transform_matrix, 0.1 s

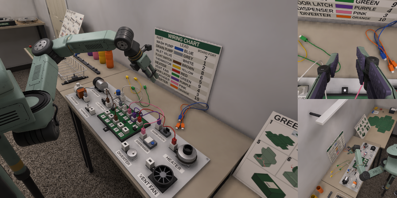R 746 7 1057, 57 -6 -82, 1 -100 8, 34. Base. Camera 213 -554 1450, 56 60 -57, 74 -67 3
matrix: 0.821 0.009 0.571 0.746 0.053 -0.997 -0.061 0.007 0.568 0.080 -0.819 1.057; gripper: 0.034
base: 0.000 0.000 0.000

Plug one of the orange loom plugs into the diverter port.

matrix: 0.876 0.022 0.482 0.747 0.062 -0.996 -0.066 -0.021 0.479 0.088 -0.873 1.059
